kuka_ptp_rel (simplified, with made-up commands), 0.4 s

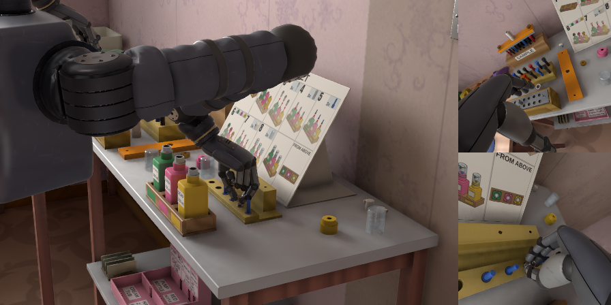R joints 96 13 -119 109 -110 99 -24, 465 -102 860, 3 -6 -100, 52 -85 7, 3, tips 16 38 123, 24 56 125, 6 56 125, -10 40 63, -21 39 57. L joints 0 73 35 130 78 -96 29, 397 395 1080, 0 0 -100, -100 0 0, 96, tips 15 12 123, 21 -106 124, 4 -106 125, -13 -107 122, -28 -104 102. Torso joints 670. Base. Camera -428 -1013 1413, 65 68 -34, 73 -68 1

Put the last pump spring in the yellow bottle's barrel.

R: PTP_REL {A1 5.35, A2 2.30, A3 3.31, A4 4.31, A5 5.51, A6 1.27, A7 -0.96}
R: GRIP(0.0)
R: SET_thumb({thumb_x -0.3, thumb_y 1.1, thumb_z 0.0})
R: SET_middle({middle_x 0.0, middle_y -1.3, middle_z -0.1})
R: SET_ring({ring_x 0.1, ring_y 0.3, ring_z -3.4})
R: SET_little({little_x -0.5, little_y 0.1, little_z -1.8})
L: PTP_REL {A1 -0.10, A2 -0.18, A3 0.03, A4 0.12, A5 -0.15, A6 -0.02, A7 -0.02}
SET_torso({t1 1.0})
